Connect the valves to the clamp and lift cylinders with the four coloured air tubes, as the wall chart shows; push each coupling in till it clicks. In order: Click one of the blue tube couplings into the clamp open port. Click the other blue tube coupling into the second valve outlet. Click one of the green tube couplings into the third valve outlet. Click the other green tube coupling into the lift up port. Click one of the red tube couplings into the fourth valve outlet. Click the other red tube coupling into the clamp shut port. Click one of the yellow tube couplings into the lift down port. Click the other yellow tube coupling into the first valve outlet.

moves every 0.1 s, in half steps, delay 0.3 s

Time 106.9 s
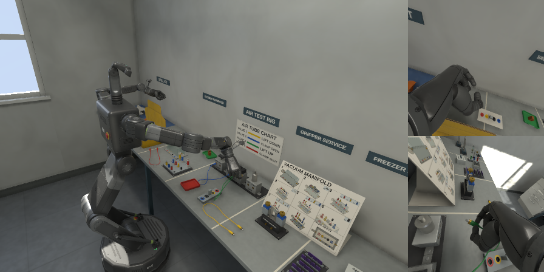C523 R555686540530595507520501402000t518537605i519557608m507545563r490542556l478542551e486617507 L412631745571564470460501408008t518469607i518437608m506457574r490459566l479461560e301610696

R527510515502476492500
R522566511504476491500
R512604505505478493500
R507620501505478493500
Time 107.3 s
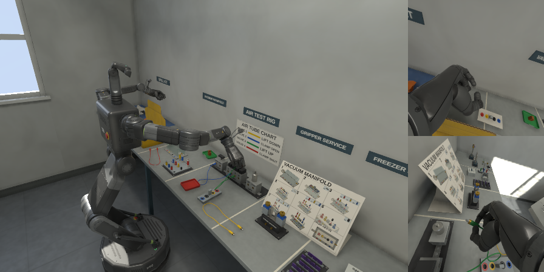C523 R557670541534593513536500407000t518537605i519557608m507545562r489542556l478542551e483609500 L412631745571564470460501408008t518469607i518437608m506457574r490459566l479461560e301611696

R504622500505478493500e504538511
R504620500505478493500
R509612504503482494500
R519598512502486496500
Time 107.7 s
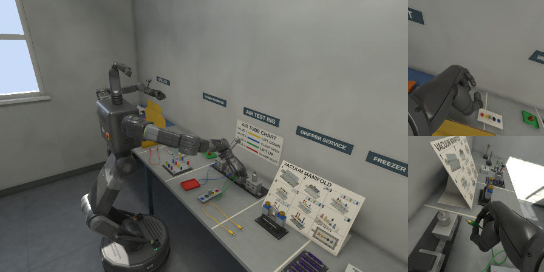C523 R560690543535591521550500413000t518537605i519557608m507545562r489542556l478542551e483616500 L412631745571564470460501408008t518469607i518437608m506457574r490459566l479461560e301611696

R524576518502492496500
R524552518
R518532515
hold
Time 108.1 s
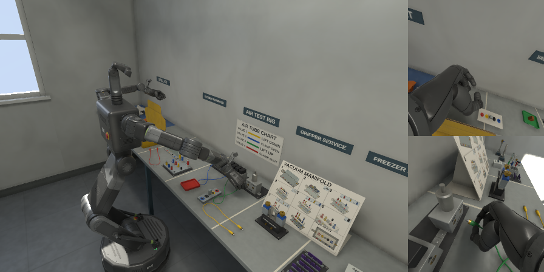C523 R563711545536589527560500420000t518537605i519557608m507545562r489542556l478542551e484624505 L412631745571564470460501408008t518469607i518437608m506457574r490459566l479461560e301611696

hold
hold
hold
hold
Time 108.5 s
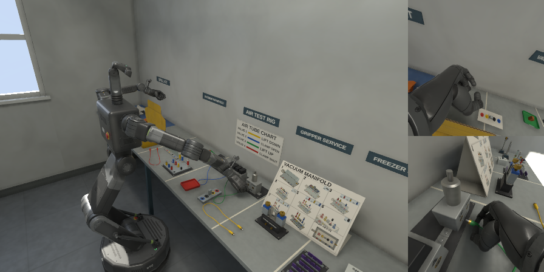C523 R566717548536589528560500420000t518537605i519557608m507545562r489542556l478542551e486630512 L412631745571564470460501408008t518469607i518437608m506457574r490459566l479461560e301611696

hold
R503494501495500507500
R505490504488498516500e509488525
R504488507486498520500e511486533
R503490505487498517500
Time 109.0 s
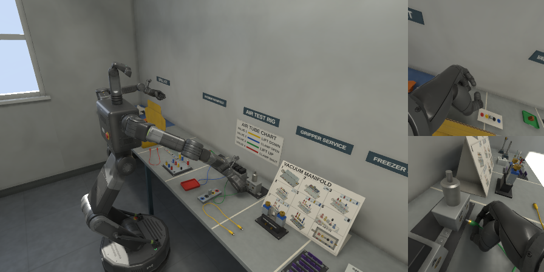C523 R566717547536589528560500420000t518537605i519557608m507545562r489542556l478542551e486629512 L412631745571564470460501408008t518469607i518437608m506457574r490459566l479461560e301611696

R502494503492500509500
R501496502496500505500
hold
hold
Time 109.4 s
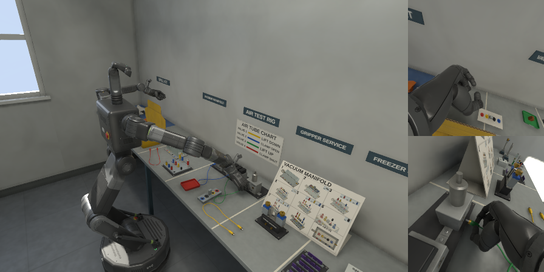C523 R567716548526594520561500421000t518537605i519557608m507545562r489542556l478542551e488627517 L412631745571564470460501408008t518469607i518437608m506457574r490459566l479461560e301610696

hold
Ri506474478r500501500
R499498498
hold
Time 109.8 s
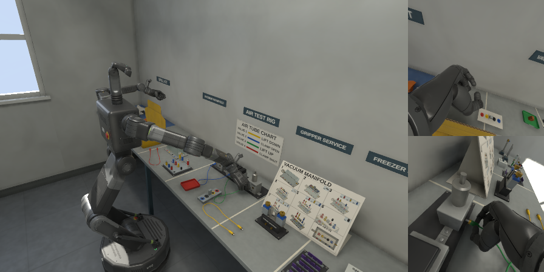C523 R567715548524595519561500421000t518537605i519557608m507545562r489542556l478542551e488628518 L412631745571564470460501408008t518469607i518437608m506457574r490459566l479461560e301610696

R502496499
R503496501
R504498502
hold
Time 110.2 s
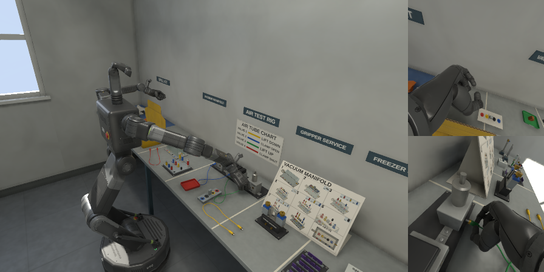C523 R567715548524595519561500421000t518537605i519557608m507545562r490543556l478542550e488627518 L412631745571564470460501408008t518469607i518437608m506457574r490459566l479461560e301610696

R503498501
R503498501
R504498502
R504498502
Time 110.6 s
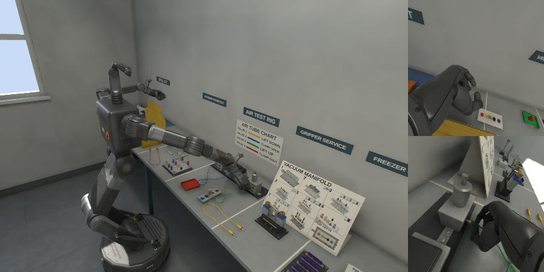C523 R568715549524595519561500421000t518537605i519557608m507545562r490543556l478542550e488628519 L412631745571564470460501408008t518469607i518437608m506457574r490459566l479461560e301610696

R504498502
hold
hold
hold
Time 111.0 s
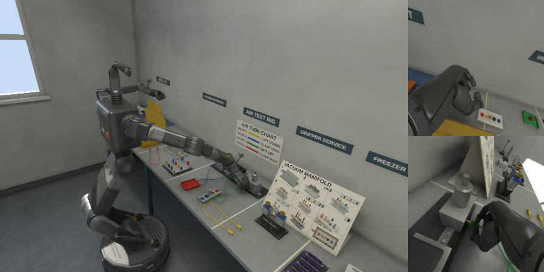C523 R568715549524595518561500421000t517537605i519557608m507545562r490543556l478542550e488628519 L412631745571564470460501408008t518469607i518437608m506457574r490459566l479461560e301610696

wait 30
R500494504502504496500
R499492507504506495500
R501490511
R504492511
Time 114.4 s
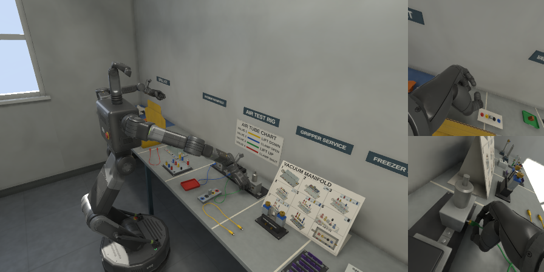C523 R568715549524595519561500421000t517537605i519557608m507545562r490543556l478542550e488628520 L412631745571564470460501408008t518469607i518437608m506457574r490459566l479461560e301610696

R506492515
R507492517
R508492518
R512492521
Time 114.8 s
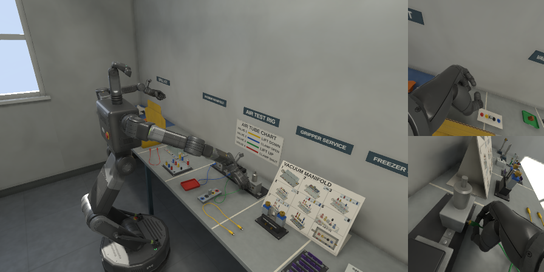C523 R568715550526595519558500419000t516537605i519557608m507545562r490543556l478542550e488628520 L412631745571564470460501408008t518469607i518437608m506457574r490459566l479461560e301610696

R513492523
R512492525
R513494527t508524483
R514494529t507524482
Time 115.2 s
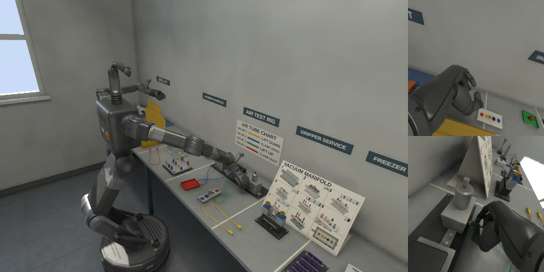C523 R569714550526595519558500419000t515538605i519557608m507545562r490543556l478542550e488629521 L412630744571564470460501408008t518469607i518437608m506457574r490459566l479461560e301610696

hold
hold
hold
hold
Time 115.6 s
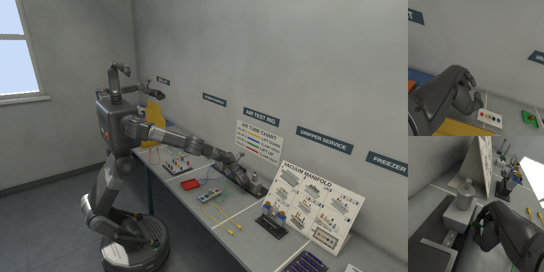C523 R570714551527595518558500418000t513538605i518558608m507545562r490543556l478542550e488629523 L412630744571564470460501408008t518469607i518437608m506457574r490459566l479461560e301610696

R509496527
R511498531
R511498533
R511496533
R511496533
R511496533502496499500
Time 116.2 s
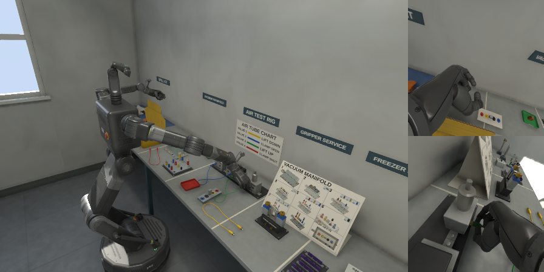C523 R570714551527595518558500418000t512539604i518558608m507545562r490543556l478542550e488629523 L412630744571564470460501408008t518469607i518437608m506457574r490459566l479461560e301610696

hold
hold
R501496518t507518488i505478485
R494498510t503507497i502491496
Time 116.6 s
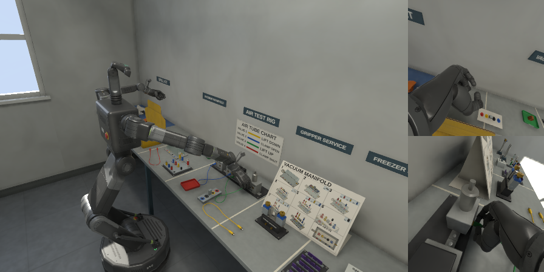C523 R571714552527595518557500418000t512539604i518558608m507545562r490543556l478542550e488630524 L412630744571564470460501408008t518469607i518437608m506457574r490459566l479461560e301610696

R494498510t500499500i500499500
Rt499499500i500501500
R497498511t499498499i499500499
R498496508t500497500i500500499
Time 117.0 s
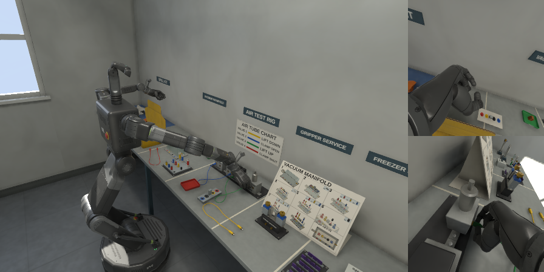C523 R571714552527594519558500418000t512539604i518559608m507545562r490543556l478542550e488629523 L412631744571564470460501408008t518469607i518437608m506457574r490459566l479461560e301610696

R497472506t501495501i500501499m500500502r500499501l500499501
R494442506t503495502m500499506r500500503l501497503e503464477
R484408512500494500500t504496502i500499498r500499504l500499504e501446458
R470390517502488499500t504498501m500500506r500497504l501498504e494434441
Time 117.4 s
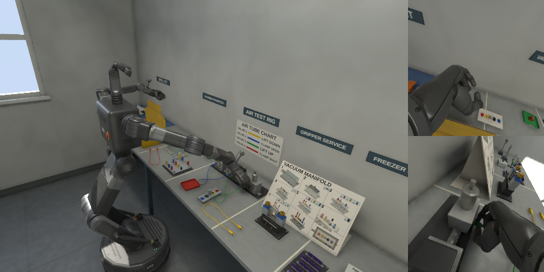C523 R570714553527594519559500419002t512537604i517563609m507545562r490543556l478542550e489629523 L412631745571564470460501408008t518469607i518437608m506457574r490459566l479461560e301610696

R457386526503482498500t503499501m500500506r500498505l501499505
R445392533502478496500r500500504
R428418548503478498500r500501504l500501503
R413444561503478498500m500500502r500500502l500500502
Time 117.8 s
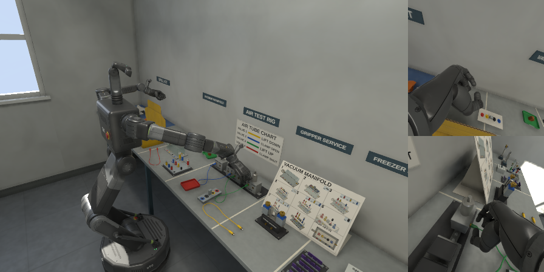C523 R568699556527594521562500421007t516532606i518563607m507544569r490541560l478540554e488620515 L412631745571564470460500408008t518469607i518437608m506457574r490459566l479461560e301610696

R402472571504478500500e496488489
R400490575503478501500r500499501e501492502
R397498574503478501500e505496513
R397500574504478500500e506500515
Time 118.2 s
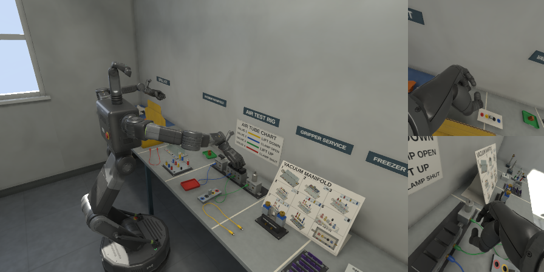C523 R554681565525593527573500431007t517531606i518564607m507543574r490541565l478539559e485612505 L412631745571564470460501408008t518469607i518437608m506457574r490459566l479461560e301610696

R397500574504478500500e509502525
R397500574504478500500e512502534
R397500574504478500500
R397500574504480500500
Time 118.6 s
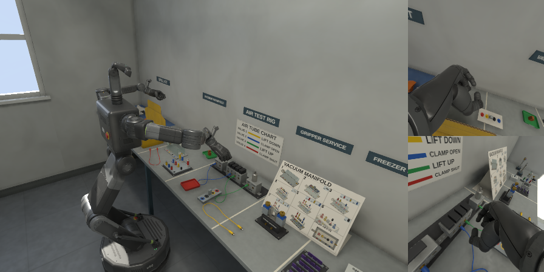C523 R533680580521592532582501443007t517531606i518564607m507543574r490540566l478539559e486611506 L412631745571564470460500408008t518469607i518437608m506457574r490459566l479461560e301611696

R397500574504480500500e516506565
R397500574504478500500
R398498571503478498500
R397498574504478500500e509512585
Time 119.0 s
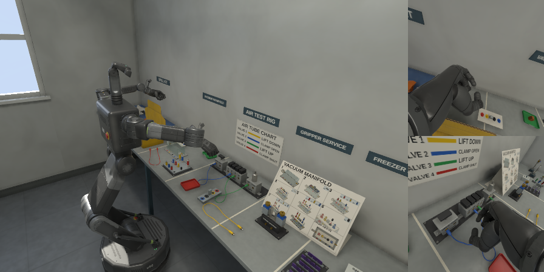C523 R513680595517591537590502456007t517531606i518564607m507543574r490540566l478539559e489613514 L412631745571564470460501408008t518469607i518437608m506457574r490459566l479461560e301611696

R399498573504480500500e505510594
R399500573504480500500e500514597
R398500571504480500500e493520598
R399498573504478500500e485518603
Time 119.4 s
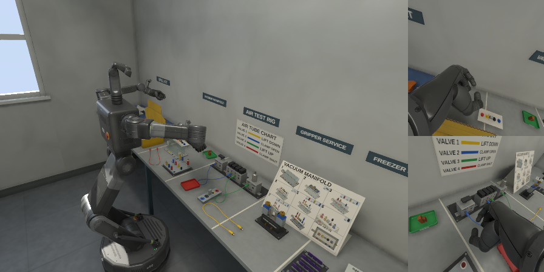C523 R491680611512590542595502470007t517531606i518564607m507543574r490540566l478539559e491615530 L412631745571564470460501408008t518469607i518437608m506457574r490459566l479461560e301611696

R399498573503478498500e478516607
R397500574503478498500e470520606
R398498571504480500500e465518600
R398498571504480500500e458532593
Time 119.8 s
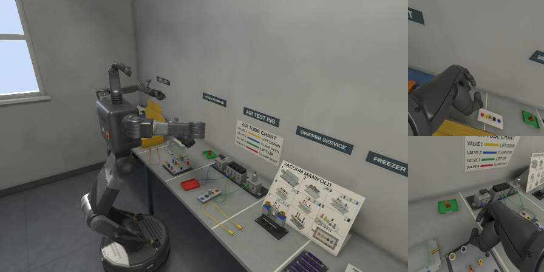C523 R471680626506589546599502483007t517531606i518564607m507543574r490540566l478539559e490618550 L412631745571564470460500408008t518469607i518437608m506457574r490459566l479461560e301610696

R397498574504478500500e451544588
R399498573504478500500e444536584
R399498573504478500500e438520586
R398500571504478500500e435528576
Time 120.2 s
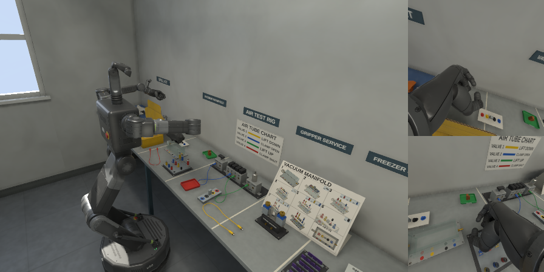C523 R450680642500588548600501498007t517531606i518564607m507543574r490540566l478539559e483622570 L412631745571564470460501408008t518469607i518437608m506457574r490459566l479461560e301610696

R401514569504478500500e430572555
R407532566504478500500e426604535
R423562555504478500500e426622507
R439586546505478502500e429626485
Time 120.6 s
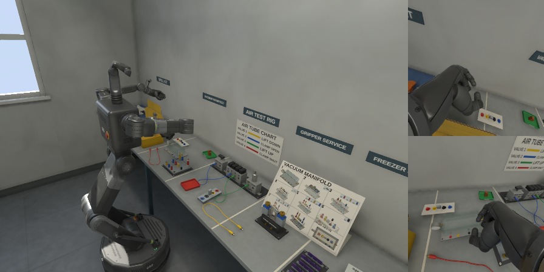C523 R429680657493587549599501513007t517531606i518564607m507543574r490540566l478539559e471628587 L412631745571564470460501408008t518469607i518437608m506457574r490459566l479461560e301610696

R456598532505482502500e434618468
R471590521504488500500e440600463
R485570511e452576463
R497554502502496499500e464554470
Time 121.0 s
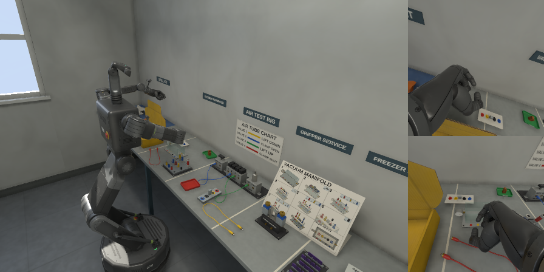C523 R412691670485586550596500528007t517531606i518564607m507543574r490540566l478539559e457651590 L412631745571564470460501408008t518469607i518437608m506457574r490459566l479461560e301610696

R502530496e482530480
hold
hold
hold
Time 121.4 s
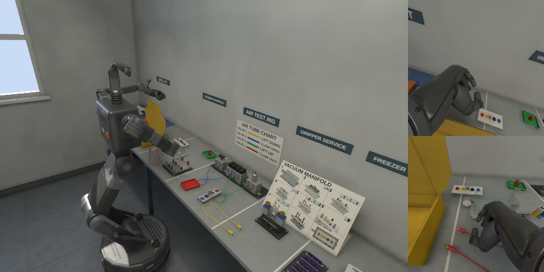C523 R408706673482585550594500534007t517531606i518564607m507543574r490540566l478539559e447667583 L412631745571564470460501408008t518469607i518437608m506457574r490459566l479461560e301610696

R498508505t500497500i500502500
R495518512e476512502
R491530521e467514507
R491536526501502502500e466510512
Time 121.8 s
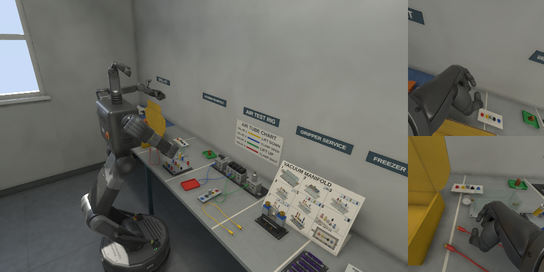C523 R408708673482585550594500534007t517531606i518564607m507543574r490540566l478539559e447668582 L412631745571564470460501408008t518469607i518437608m506457574r490459566l479461560e301610696

R491540528e464504518
R490542526e464502518
R493538520500500500500
R496536514
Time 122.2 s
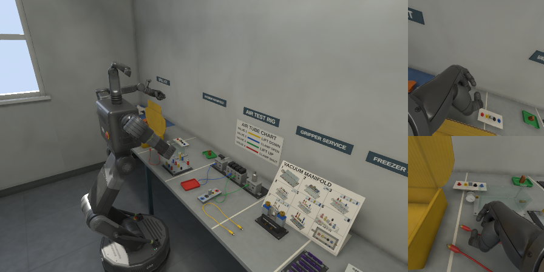C523 R406714678482585550594500533011t517528606i518566607m507543575r490540566l478539559e442670583 L412631745571564470460501408008t518469607i518437608m506457574r490459566l479461560e301610696

R498526508
R499520503
hold
hold
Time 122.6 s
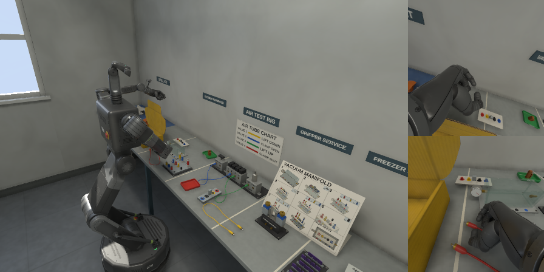C523 R405722682482585550594500533011t517528606i518566607m507543575r490540566l478539559e436671585 L412631745571564470460501408008t518469607i518437608m506457574r490459566l479461560e301610696

hold
R502500499t500505500i500496500
hold
Ri500495500
Ri501495500
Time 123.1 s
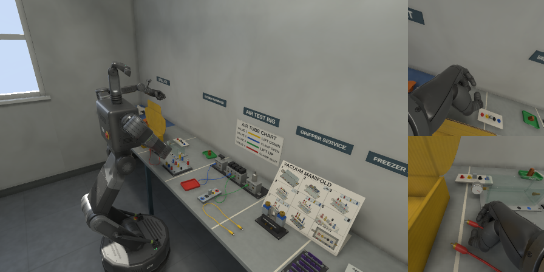C523 R405724682482585550594500533011t517528606i518565607m507543575r490540566l478539559e434671585 L412631745571564470460501408008t518469607i518437608m506457574r490459566l479461560e301610696

Rt500501500i501495500
Rt500502500i501495500
Rt500503500i500498500
Rt500504497i500496497m500500499
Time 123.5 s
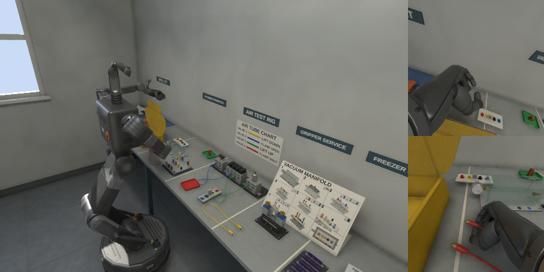C523 R405724682482585550594500533003t518533606i518559608m507543575r490540566l478539559e434671585 L412631745571564470460501408008t518469607i518437608m506457574r490459566l479461560e301610696

Rt502515491i503486490m500500497r500501498l501501498
Rt503523484i505478483r500500497
Rt502520488i504481487m500500497r500500497l501501497
Rm500500497r500500497
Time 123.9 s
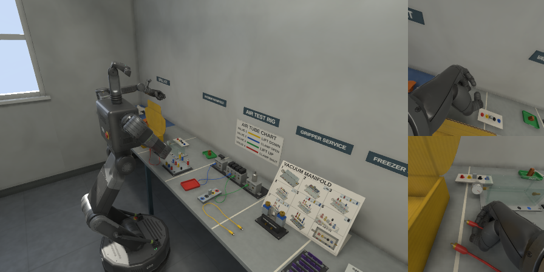C523 R405724682482585550594500533000t518535606i519557607m507544574r490540566l478539559e434671585 L412631745571564470460501408008t518469607i518437608m506457574r490459566l479461560e301610696

Rt503518489i504482488m500500497r500500497l501500498
Rt502513492i503486491m500500497r500500497l500500498
Rt502512493i503487492m500500497r500500497l500500498
R499494498m500500497l500500498
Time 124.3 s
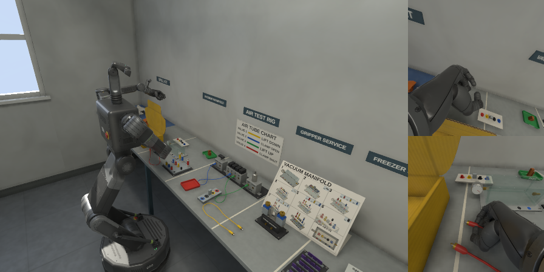C523 R405724682482585550594500533000t517536606i519557608m507544570r490540562l479540556e434671585 L412631745571564470460501408008t518469607i518437608m506457574r490459566l479461560e301610696

R499474498m500500497r500501497l500501498e495506498
R502446499e500504496
R502416496m500501497l500501498e512496500
R503396494503500501500e521482509
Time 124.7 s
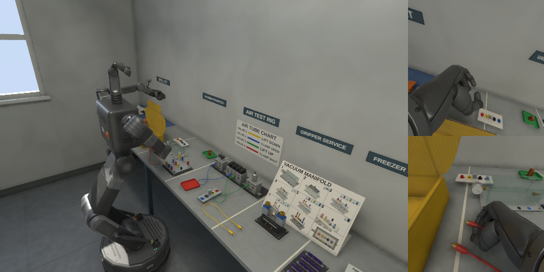C523 R405724682482585550594500533000t517536606i518557608m507544566r490540559l479540553e434671585 L412631745571564470460501408008t518469607i518437608m506457574r490459566l479461560e301610696

R502386492505500502500t502514492i503486491r500501499l500501499e527476515
R504382491508500502500t503517490i504483489e531466519
R503384489508500502500t503519488i504481487r500501499e528466521
R503384489508500502500t503522485i505479484r499501499e528458525
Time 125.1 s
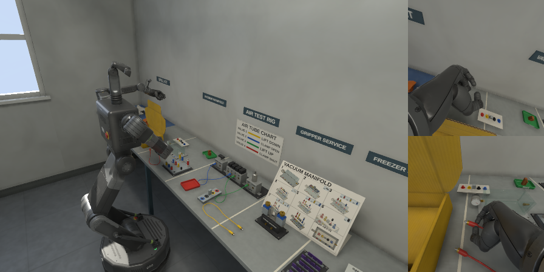C523 R405707682482584551594500533000t517536606i518557608m507545563r490541557l478541551e437671585 L412631745571564470460501408008t518469607i518437608m506457574r490459566l479461560e301610696

R502386487507500501500t504524483i506477482e532446532
R503384489507500501500t504526480i506475479e541422541
R503384489508500502500t505526480r500501500e546402545
R503382489e543386544
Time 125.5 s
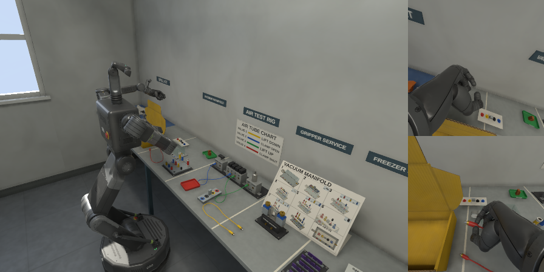C523 R405684680481581556594500533000t517536606i519557608m507545563r490542556l478542551e443664588 L412631745571564470460501408008t518469607i518437608m506457574r490459566l479461560e301610696

R503384489505502502500t504525481i506475480e534380540
R501384490505504502500t504521485i505478484m500501499r500501499l500500499e527372535
R500386491t503517489i504482487e519366530
R501384493503506501500t502513492i503485491m500501499l500501499e510366522
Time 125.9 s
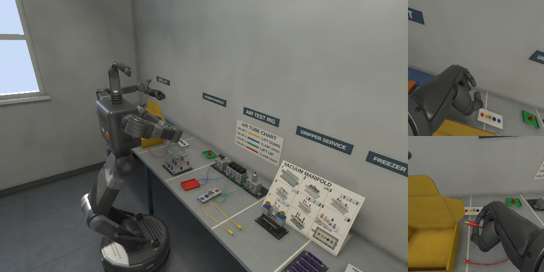C523 R406660678480578560595499533000t517536606i518557608m507545563r490543556l478542551e453646596 L412631745571564470460501408008t518469607i518437608m506457574r490459566l479461560e301610696

R501384493503508501500t502512492i503487491e499360514
R501380493501508502500l501500500e494356506 Le500500500
R501384493500508500500e488360495
R501384493500508500500e479362484
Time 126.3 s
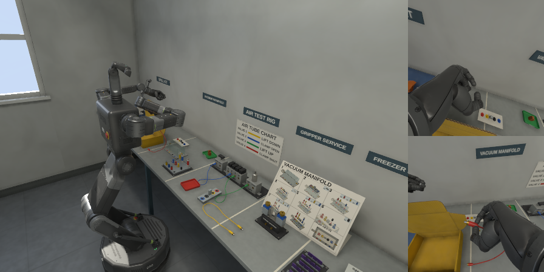C523 R406638677482576563596499529000t517536606i519557608m507546562r490544555l478542550e457620602 L412631745571564470460501408008t518469607i518437608m506457574r490459566l479461560e301610696

R499378494502508499500t502512493i503487492m500499501r500499500l500500501e474358474
R501382493501508502500e468364463
R503382494501508502500e461372455
R505384493501508502500e454380448
